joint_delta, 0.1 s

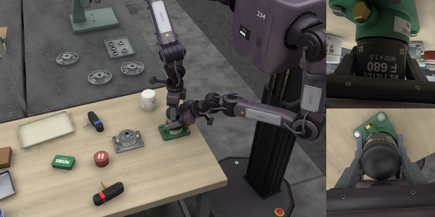R joints 96 31 -124 114 -59 -8 26, 369 -119 914, 1 0 -100, -59 -81 0, 67. L joints -4 12 -62 97 21 -32 5, 385 -131 858, 64 -50 -58, 61 79 0, 68. Torso joints 828. Base. Camera 859 814 1859, -32 -68 -66, -89 45 -3

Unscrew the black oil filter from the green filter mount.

R501498502499497502506491 L498495499498511496498520 B500500500
